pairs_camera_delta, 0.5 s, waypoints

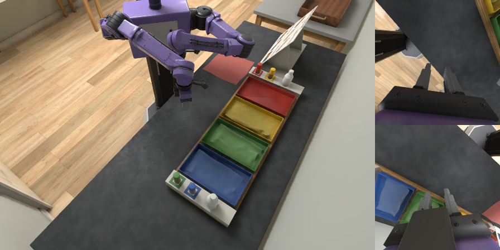R -10 -94 1034, 2 56 83, -14 -82 56, 34. L -37 -251 1140, 2 56 83, 13 82 -56, 33. Base. Camera 1800, -3 -56 -83

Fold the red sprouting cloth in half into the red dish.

R: position x=+0 y=+0 z=+0 rotation rx=+0.0 ry=+0.0 rz=+0.0 | L: position x=-1 y=+0 z=+0 | base forward=-34 left=-5 turn_left=+18.0
